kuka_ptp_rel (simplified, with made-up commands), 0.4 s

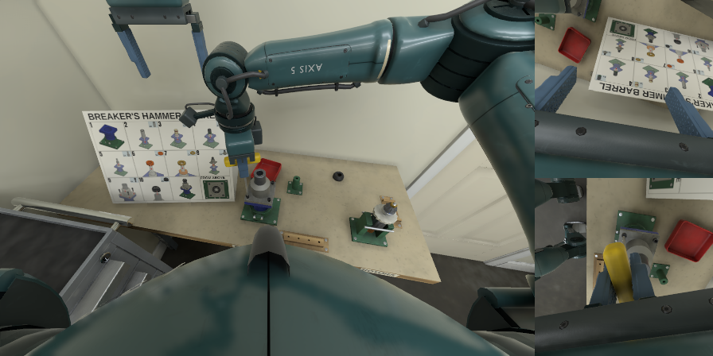R joints 106 5 -99 92 -75 82 -17, 397 58 233, 1 0 -100, 98 21 1, 17. L joints 130 30 -113 77 -57 97 -138, 499 185 407, 0 0 -100, 0 100 0, 110. Torso joints 401. Base. Head 0 50. Camera 106 1 545, 64 0 -77, 0 -100 0

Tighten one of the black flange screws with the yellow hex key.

R: PTP_REL {A1 -3.08, A2 0.24, A3 3.41, A4 0.05, A5 -3.07, A6 3.39, A7 -45.63}
R: GRIP(0.3)
